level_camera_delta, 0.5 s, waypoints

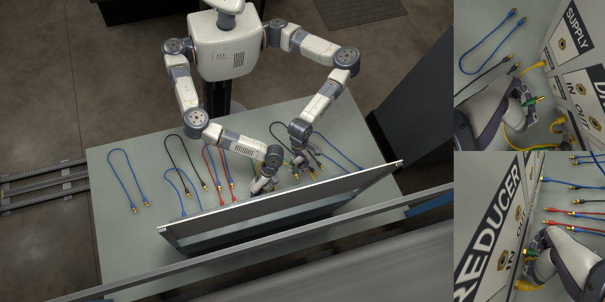R 191 1298 329, 41 78 -47, -91 37 -18, 6, tips 15 32 106, 18 63 107, 6 44 69, -10 41 61, -21 39 55. L 305 1255 436, -41 70 -58, -76 -61 -21, 4, tips 20 -32 107, 21 -57 109, 6 -46 62, -10 -44 55, -22 -42 51. Base. Camera 1350, 2 92 39, 100 -2 0

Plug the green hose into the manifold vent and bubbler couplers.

R500501500500500500512t504490500i499505500m500500505r500499508l500500504 L500501500500500500496t501492496i500513492m500500499r500500500l500500500 B500500500
